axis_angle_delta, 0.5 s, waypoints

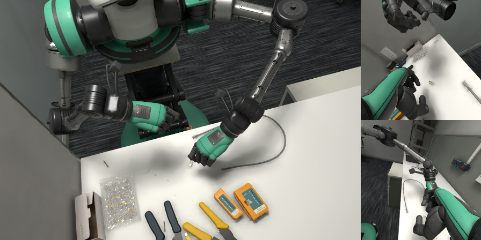R 420 18 170, -24 27 -93, 46 87 14, 14, tips 17 26 107, 17 67 108, 6 43 74, -10 40 66, -22 39 60. L 522 109 54, 7 -14 -99, -24 96 -16, 14, tips 17 -26 106, 17 -68 108, 7 -43 74, -10 -40 66, -21 -39 60. Camera 842 19 791, -54 6 -84, 24 97 -9

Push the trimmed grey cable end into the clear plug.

right position: 0.3 0.1 -0.3; rotation: -0.42 0.91 0.02 0.7; gripper: 1.4; thumb: 0.0 0.1 0.0; index: -0.1 0.0 0.0; middle: 0.0 0.0 0.0; little: 0.1 0.0 -0.1
left position: 0.5 2.7 0.6; rotation: -0.17 0.33 0.93 22.7; gripper: 1.4; thumb: 0.0 -0.1 0.0; index: 0.0 0.0 0.0; middle: 0.0 -0.1 0.0; ring: 0.0 0.0 0.0; little: 0.0 0.0 0.0
